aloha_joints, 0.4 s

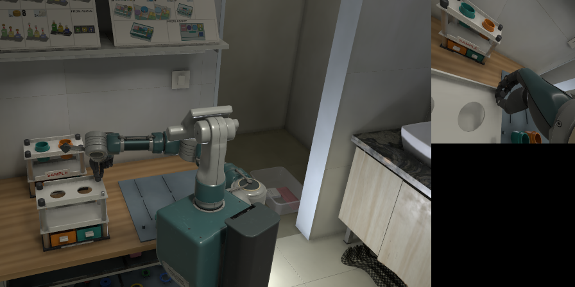R joints 90 19 -88 80 52 -98 96, 656 -40 207, 2 -1 -100, 79 -62 3, 10, tips 16 33 123, 27 58 125, 5 58 124, -10 43 56, -22 42 51. Torso joints 682. Base. Camera -563 638 1092, 61 -64 -47, -70 -71 7
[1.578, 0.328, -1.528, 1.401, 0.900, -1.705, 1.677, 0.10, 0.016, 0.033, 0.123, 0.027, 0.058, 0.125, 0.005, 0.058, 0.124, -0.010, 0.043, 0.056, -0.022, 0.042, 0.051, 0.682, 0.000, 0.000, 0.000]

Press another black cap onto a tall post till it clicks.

[1.576, 0.323, -1.542, 1.389, 0.909, -1.695, 1.677, 0.00, 0.020, 0.067, 0.107, 0.020, 0.041, 0.118, 0.005, 0.041, 0.115, -0.010, 0.043, 0.056, -0.021, 0.041, 0.051, 0.686, 0.000, 0.000, 0.000]
